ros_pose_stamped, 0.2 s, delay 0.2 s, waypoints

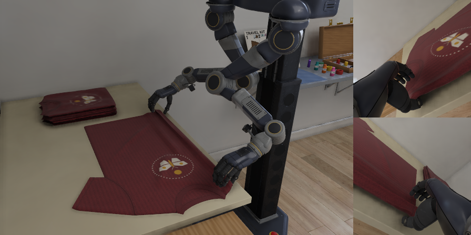R 347 -300 828, 34 0 -94, 94 0 34, 55, tips 15 11 124, 21 81 125, 4 81 125, -12 81 122, -28 83 109. L 350 308 828, 34 -1 -94, -94 0 -34, 54, tips 15 -12 125, 21 -81 126, 4 -81 126, -13 -80 122, -28 -83 109. Base. Camera 867 1030 1505, -38 -81 -45, -91 42 0
right_pose: {position: {x: 0.3468, y: -0.3004, z: 0.8284}, orientation: {x: 0.696, y: 0.696, z: 0.123, w: 0.124}}
right_gripper: {position: 0.0548}
right_thumb: {thumb_x: 0.0148, thumb_y: 0.0114, thumb_z: 0.1243}
right_index: {index_x: 0.0213, index_y: 0.0811, index_z: 0.1253}
right_middle: {middle_x: 0.0039, middle_y: 0.0814, middle_z: 0.1251}
right_ring: {ring_x: -0.0125, ring_y: 0.0808, ring_z: 0.1216}
right_little: {little_x: -0.0276, little_y: 0.0832, little_z: 0.1094}
left_pose: {position: {x: 0.3496, y: 0.3082, z: 0.8276}, orientation: {x: -0.695, y: 0.697, z: -0.126, w: 0.121}}
left_gripper: {position: 0.0538}
left_thumb: {thumb_x: 0.0152, thumb_y: -0.0121, thumb_z: 0.1245}
left_index: {index_x: 0.0213, index_y: -0.0808, index_z: 0.1256}
left_middle: {middle_x: 0.0038, middle_y: -0.0809, middle_z: 0.1256}
left_ring: {ring_x: -0.0126, ring_y: -0.0799, ring_z: 0.1221}
left_little: {little_x: -0.0277, little_y: -0.0834, little_z: 0.1093}
base: {forward: 0.0000, left: 0.0000, turn_left: 0.000}

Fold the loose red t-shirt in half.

right_pose: {position: {x: 0.3468, y: -0.3004, z: 0.8304}, orientation: {x: 0.698, y: 0.695, z: 0.117, w: 0.123}}
right_gripper: {position: 0.0539}
right_thumb: {thumb_x: 0.0150, thumb_y: 0.0124, thumb_z: 0.1243}
right_index: {index_x: 0.0211, index_y: 0.0814, index_z: 0.1252}
right_middle: {middle_x: 0.0036, middle_y: 0.0821, middle_z: 0.1252}
right_ring: {ring_x: -0.0129, ring_y: 0.0822, ring_z: 0.1216}
right_little: {little_x: -0.0277, little_y: 0.0837, little_z: 0.1098}
left_thumb: {thumb_x: 0.0145, thumb_y: -0.0116, thumb_z: 0.1246}
left_index: {index_x: 0.0212, index_y: -0.0808, index_z: 0.1256}
left_middle: {middle_x: 0.0035, middle_y: -0.0818, middle_z: 0.1257}
left_ring: {ring_x: -0.0122, ring_y: -0.0824, ring_z: 0.1217}
left_little: {little_x: -0.0276, little_y: -0.0840, little_z: 0.1091}
base: {forward: 0.0003, left: -0.0003, turn_left: 0.000}
